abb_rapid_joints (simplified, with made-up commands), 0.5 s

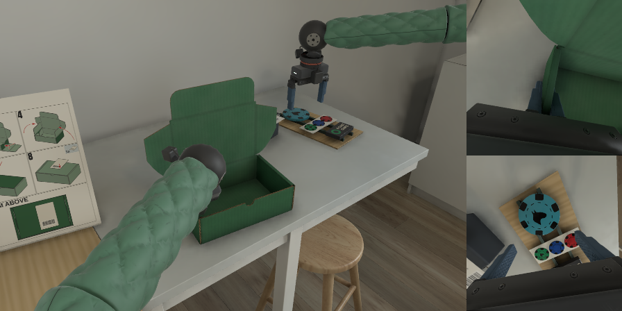R joints 82 50 -91 81 85 -81 48, 896 -406 79, 2 0 -100, -27 -96 0, 110. L joints 65 47 -83 109 46 -63 52, 812 167 20, 51 -14 -85, -28 -96 -1, 9. Torso joints 667. Base. Camera 270 556 567, 60 -61 -52, -71 -70 0
T_ROB_R: MoveAbsJ [82.1,49.6,-91.2,80.7,85.1,-80.9,47.5], v10, fine, tool0;
T_ROB_R: g_MoveTo 110.0;
T_ROB_L: MoveAbsJ [65.2,47.3,-82.6,108.6,45.7,-63.3,51.6], v10, fine, tool0;
T_ROB_L: g_MoveTo 9.4;
Set_torso [667.0];
Set_base [0.0,0.0,0.0];

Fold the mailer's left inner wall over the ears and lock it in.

T_ROB_R: MoveAbsJ [82.0,46.0,-91.1,72.6,86.6,-81.2,42.8], v100, fine, tool0;
T_ROB_L: MoveAbsJ [64.2,47.7,-82.3,109.6,41.8,-61.9,53.9], v10, fine, tool0;
T_ROB_L: g_MoveTo 7.3;
Set_torso [668.6];
